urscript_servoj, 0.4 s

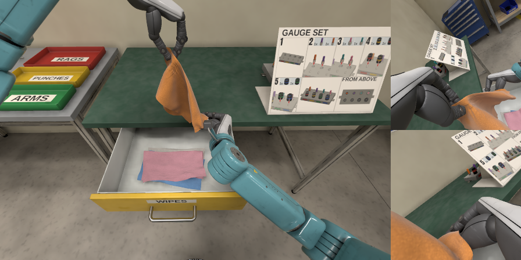R joints 31 13 -50 113 -31 -70 136, 564 -29 924, 72 62 -32, 63 -77 -8, 0, tips 14 43 125, 21 50 126, 5 45 122. L joints 101 22 -57 76 91 -87 -12, 561 59 1132, 0 0 -100, -39 92 0, 0, tips 16 -41 123, 16 -56 125, 5 -55 123. Torso joints 259. Base. Head 0 49. Camera 166 0 1311, 66 0 -75, 0 -100 0
servoj([0.5391, 0.2293, -0.8646, 1.9782, -0.5332, -1.2218, 2.3698]) # right
rq_move(255) # right
set_thumb([0.014, 0.043, 0.125]) # right
set_index([0.021, 0.050, 0.126]) # right
set_middle([0.005, 0.045, 0.122]) # right
servoj([1.7583, 0.3849, -0.9915, 1.3345, 1.5932, -1.5148, -0.2164]) # left
rq_move(255) # left
set_thumb([0.016, -0.041, 0.123]) # left
set_index([0.016, -0.056, 0.125]) # left
set_middle([0.005, -0.055, 0.123]) # left
set_torso([0.259])
set_base([0.000, 0.000, 0.0000])
set_head([0.0003, 0.8501])

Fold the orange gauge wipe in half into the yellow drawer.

servoj([0.7152, 0.2032, -0.8093, 2.0589, -0.2053, -1.6230, 2.1475]) # right
set_thumb([0.019, 0.073, 0.110]) # right
set_index([0.019, 0.029, 0.115]) # right
set_middle([0.005, 0.041, 0.120]) # right
servoj([1.7312, 0.4962, -1.0168, 1.5142, 1.4834, -1.4742, 0.0637]) # left
set_thumb([0.019, -0.063, 0.112]) # left
set_index([0.019, -0.038, 0.117]) # left
set_middle([0.005, -0.049, 0.121]) # left
